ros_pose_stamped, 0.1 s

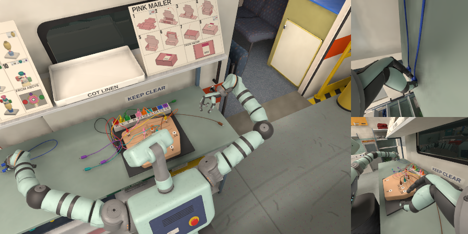R 432 -361 199, -51 57 -64, 74 67 0, 16, tips 13 19 104, 13 59 105, 5 37 62. L 695 678 13, -7 72 -69, -100 -10 0, 2, tips 13 -28 104, 14 -47 105, 6 -37 56. Base. Camera -223 124 1096, 58 -28 -76, -45 -89 -2
right_pose: {position: {x: 0.4317, y: -0.3608, z: 0.1993}, orientation: {x: -0.367, y: -0.829, z: -0.171, w: 0.386}}
right_gripper: {position: 0.0161}
right_thumb: {thumb_x: 0.0132, thumb_y: 0.0194, thumb_z: 0.1040}
right_index: {index_x: 0.0133, index_y: 0.0593, index_z: 0.1050}
right_middle: {middle_x: 0.0048, middle_y: 0.0369, middle_z: 0.0620}
left_pose: {position: {x: 0.6946, y: 0.6775, z: 0.0127}, orientation: {x: -0.682, y: 0.618, z: 0.291, w: 0.263}}
left_gripper: {position: 0.0019}
left_thumb: {thumb_x: 0.0127, thumb_y: -0.0277, thumb_z: 0.1038}
left_index: {index_x: 0.0136, index_y: -0.0472, index_z: 0.1051}
left_middle: {middle_x: 0.0057, middle_y: -0.0371, middle_z: 0.0564}
base: {forward: 0.0000, left: 0.0000, turn_left: 0.000}

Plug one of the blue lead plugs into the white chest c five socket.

right_pose: {position: {x: 0.4317, y: -0.3608, z: 0.1993}, orientation: {x: -0.367, y: -0.828, z: -0.172, w: 0.387}}
right_gripper: {position: 0.0163}
right_thumb: {thumb_x: 0.0133, thumb_y: 0.0194, thumb_z: 0.1037}
right_index: {index_x: 0.0131, index_y: 0.0601, index_z: 0.1050}
right_middle: {middle_x: 0.0047, middle_y: 0.0369, middle_z: 0.0621}
left_pose: {position: {x: 0.6946, y: 0.6763, z: 0.0323}, orientation: {x: -0.682, y: 0.622, z: 0.282, w: 0.261}}
left_gripper: {position: 0.0000}
left_thumb: {thumb_x: 0.0155, thumb_y: -0.0483, thumb_z: 0.0953}
left_index: {index_x: 0.0175, index_y: -0.0267, index_z: 0.0953}
left_middle: {middle_x: 0.0056, middle_y: -0.0371, middle_z: 0.0546}
base: {forward: 0.0000, left: -0.0001, turn_left: 0.000}
